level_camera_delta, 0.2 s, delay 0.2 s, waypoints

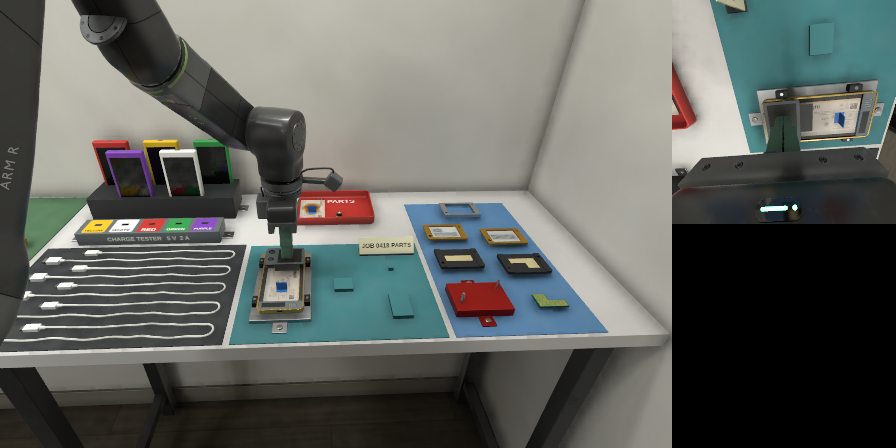R -87 430 588, 0 100 0, 5 0 -100, 0. Base. Camera 472, 0 53 85, 100 -1 0

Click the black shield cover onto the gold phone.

R499501501500500500501 B500500500
